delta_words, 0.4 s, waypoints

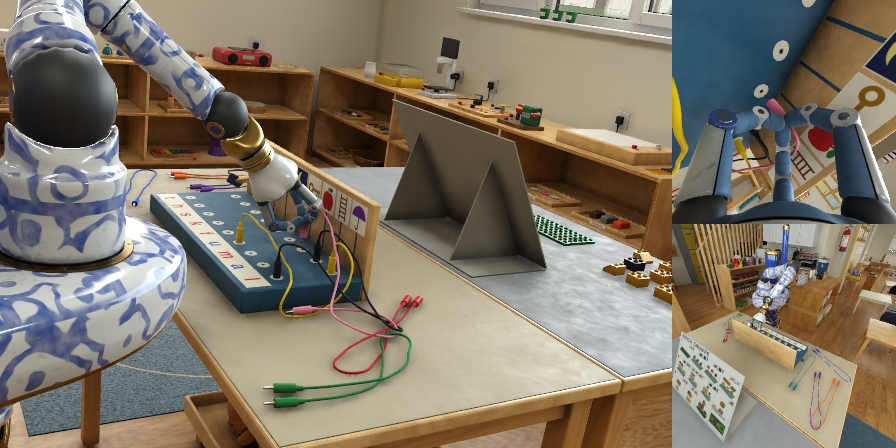R -4 410 1294, 59 74 32, 66 -67 35, 2, tips 0 -8 130, 10 3 133, -8 3 133. Base. Camera 1244, 4 30 95, 99 -12 0

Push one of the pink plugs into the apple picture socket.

R left 1 down 4 ccw 1 tipright 1 close 2t500504498i490496493m511496492 B500500500
